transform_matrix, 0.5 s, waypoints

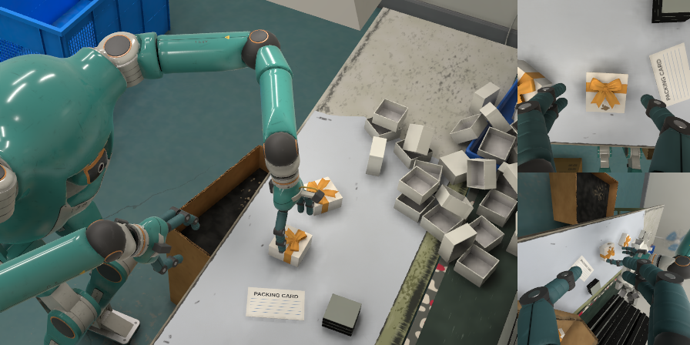R 461 -106 971, 21 71 -67, -1 69 73, 58, tips 0 -41 145, 12 35 147, -12 35 147. L 602 135 833, 20 1 -98, 0 -100 -1, 107, tips 0 63 145, 12 -61 147, -12 -61 147. Camera 968 -868 2157, -28 62 -73, 89 45 4
right matrix: -0.977 -0.006 0.214 0.461 0.151 0.687 0.711 -0.106 -0.152 0.726 -0.670 0.971; gripper: 0.058; thumb: 0.000 -0.041 0.145; index: 0.012 0.035 0.147; middle: -0.012 0.035 0.147
left matrix: 0.980 0.001 0.200 0.602 0.000 -1.000 0.006 0.135 0.200 -0.006 -0.980 0.833; gripper: 0.107; thumb: 0.000 0.063 0.145; index: 0.012 -0.061 0.147; middle: -0.012 -0.061 0.147

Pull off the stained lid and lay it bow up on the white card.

right matrix: -0.967 -0.036 0.254 0.452 0.196 0.535 0.822 -0.101 -0.165 0.844 -0.510 0.963; gripper: 0.057; thumb: 0.000 -0.038 0.146; index: 0.012 0.036 0.147; middle: -0.012 0.036 0.147
left matrix: 0.980 0.001 0.200 0.599 0.000 -1.000 0.006 0.135 0.200 -0.006 -0.980 0.805; gripper: 0.079; thumb: 0.000 0.049 0.145; index: 0.012 -0.045 0.147; middle: -0.012 -0.045 0.147
